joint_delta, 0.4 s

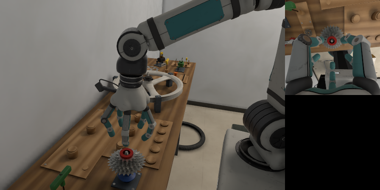R joints -23 -5 120 0 62 167, 431 160 193, 4 2 -100, -81 -59 -4, 81, tips 0 -48 146, 45 -15 147, 29 39 147, -28 39 147, -46 -15 147. Torso joints 565. Camera 200 604 553, 35 -83 -44, -91 -40 2

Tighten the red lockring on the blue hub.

R499408499500539303501t500499500i501500500m500500500r500500500l500500500
